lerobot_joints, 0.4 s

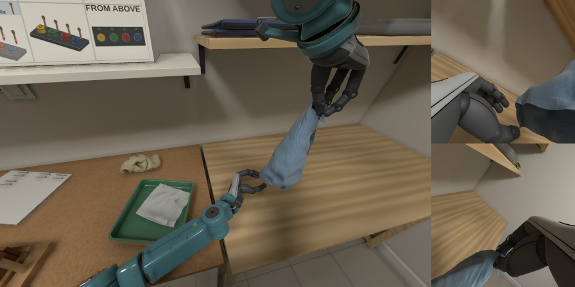R joints 169 30 -131 111 113 -115 136, 403 -293 427, 1 -17 -98, 5 -98 17, 0, tips 16 41 124, 22 51 126, 3 45 123. L joints 43 -2 -72 82 -34 -25 150, 472 -245 119, 5 -99 -14, -100 -6 0, 36, tips 15 -21 125, 21 -72 126, 4 -72 125. Torso joints 245. Base. Head -12 38. Camera 178 -18 552, 77 -16 -62, -21 -98 0
{"right_j1.pos": 169.1, "right_j2.pos": 29.6, "right_j3.pos": -130.9, "right_j4.pos": 110.9, "right_j5.pos": 113.0, "right_j6.pos": -115.2, "right_j7.pos": 136.5, "right_grip.pos": 0, "right_thumb_x.pos": 16.2, "right_thumb_y.pos": 41.0, "right_thumb_z.pos": 124.3, "right_index_x.pos": 21.9, "right_index_y.pos": 51.3, "right_index_z.pos": 126.0, "right_middle_x.pos": 3.0, "right_middle_y.pos": 45.1, "right_middle_z.pos": 123.0, "left_j1.pos": 43.3, "left_j2.pos": -1.5, "left_j3.pos": -72.3, "left_j4.pos": 82.3, "left_j5.pos": -34.1, "left_j6.pos": -24.5, "left_j7.pos": 150.5, "left_grip.pos": 37, "left_thumb_x.pos": 15.2, "left_thumb_y.pos": -21.4, "left_thumb_z.pos": 124.7, "left_index_x.pos": 20.8, "left_index_y.pos": -72.1, "left_index_z.pos": 125.6, "left_middle_x.pos": 4.3, "left_middle_y.pos": -72.2, "left_middle_z.pos": 125.2, "t1.pos": 244.9, "forward.pos": 0.0, "left.pos": 0.0, "turn_left.pos": 0.0, "pan.pos": -12.0, "tilt.pos": 38.1}

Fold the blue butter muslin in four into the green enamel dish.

{"right_j1.pos": 169.1, "right_j2.pos": 29.5, "right_j3.pos": -130.9, "right_j4.pos": 110.9, "right_j5.pos": 113.0, "right_j6.pos": -115.1, "right_j7.pos": 136.5, "right_grip.pos": 0, "right_thumb_x.pos": 18.7, "right_thumb_y.pos": 69.7, "right_thumb_z.pos": 110.2, "right_index_x.pos": 18.6, "right_index_y.pos": 29.1, "right_index_z.pos": 115.1, "right_middle_x.pos": 4.8, "right_middle_y.pos": 39.1, "right_middle_z.pos": 119.9, "left_j1.pos": 46.8, "left_j2.pos": -6.2, "left_j3.pos": -76.5, "left_j4.pos": 75.3, "left_j5.pos": -39.8, "left_j6.pos": -25.8, "left_j7.pos": 160.0, "left_grip.pos": 37, "left_thumb_x.pos": 15.5, "left_thumb_y.pos": -21.1, "left_thumb_z.pos": 123.9, "left_index_x.pos": 20.8, "left_index_y.pos": -71.5, "left_index_z.pos": 124.9, "left_middle_x.pos": 4.3, "left_middle_y.pos": -72.4, "left_middle_z.pos": 125.7, "t1.pos": 245.2, "forward.pos": 0.0, "left.pos": -0.2, "turn_left.pos": 0.0, "pan.pos": -12.1, "tilt.pos": 38.1}
